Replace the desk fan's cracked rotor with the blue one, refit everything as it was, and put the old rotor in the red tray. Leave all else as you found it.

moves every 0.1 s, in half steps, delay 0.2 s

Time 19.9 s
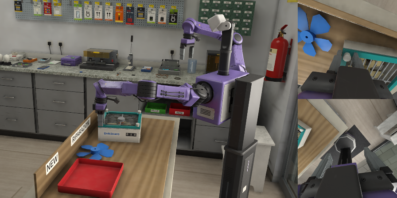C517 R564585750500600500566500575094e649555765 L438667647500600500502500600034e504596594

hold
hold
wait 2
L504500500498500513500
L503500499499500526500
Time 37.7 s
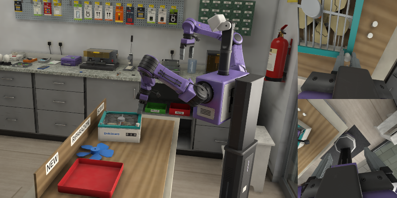C517 R564585750500600500566500575094e649555765 L490666698482598500502501600021e505574624

L504480502
hold
hold
hold
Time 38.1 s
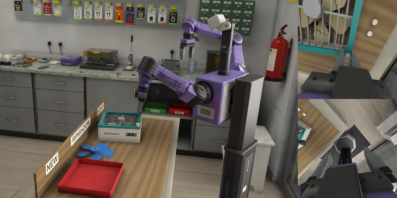C517 R564585750500600500566500575094e649554765 L490663698486599500502500600021e505574622

L512486499501498498500
L525476499500498496500
L556484498501500489500
L583510498500500482500e494512490
L586552497500500482500e484530501
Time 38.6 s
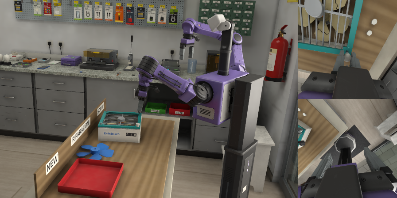C517 R564585750500600500566500575094e649554765 L492660698488599500502500600021e506572621

L570588498499500484500e475544515
L546612497e471556524
L527618500501500494500e470560526
L514604498e474556521
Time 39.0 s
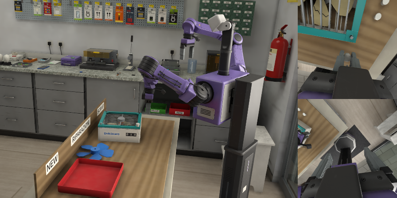C517 R565585750500600500566500575094e649555765 L506670697498600500502500600021e504577626

L507582499e480548515
L504556500e486536507
L504536502e489528499
L504518502
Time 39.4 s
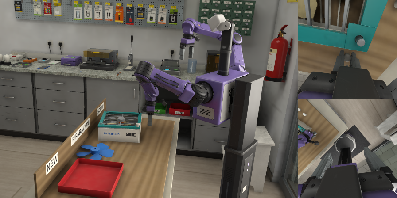C517 R564585750500600500566500575094e649554765 L508688697500600500502500600021e500584632

L502508501500500500516
hold
hold
hold
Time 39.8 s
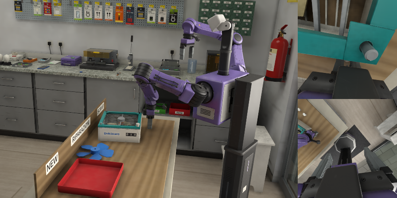C517 R564585750500600500566500575094e649555765 L508691697500600500502500600037e500585632

hold
hold
L504482502
L504460500
L504428497e506478454
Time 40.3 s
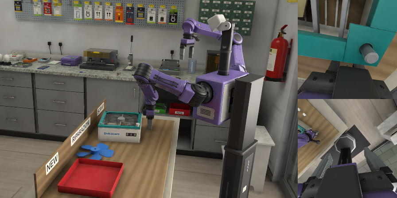C517 R564585750500600500566500575094e649555765 L508691697500600500502500600037e500585632

L501406489e510472438
L494392475e515472418
L488390456e518478402
L480400435e520494383
